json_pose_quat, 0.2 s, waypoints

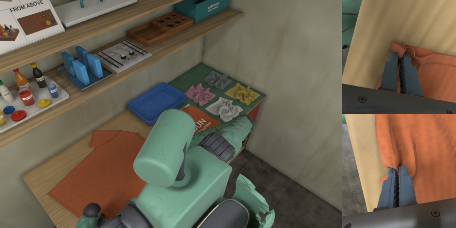R 415 -285 29, -3 -1 -100, 98 20 -3, 3. L 416 200 19, -4 -2 -100, 98 21 -4, 6. Base. Camera -222 316 1440, 49 -51 -71, -71 -70 0
{"right": {"position": [0.415, -0.285, 0.029], "rotation": [0.010, -0.631, -0.776, 0.012], "gripper": 0.003}, "left": {"position": [0.416, 0.200, 0.019], "rotation": [0.010, -0.629, -0.777, 0.019], "gripper": 0.006}, "base": [0.000, 0.000, 0.000]}

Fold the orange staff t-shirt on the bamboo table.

{"right": {"position": [0.434, -0.282, 0.060], "rotation": [0.026, -0.630, -0.775, 0.028], "gripper": 0.001}, "left": {"position": [0.424, 0.202, 0.029], "rotation": [0.031, -0.628, -0.777, 0.043], "gripper": 0.001}}
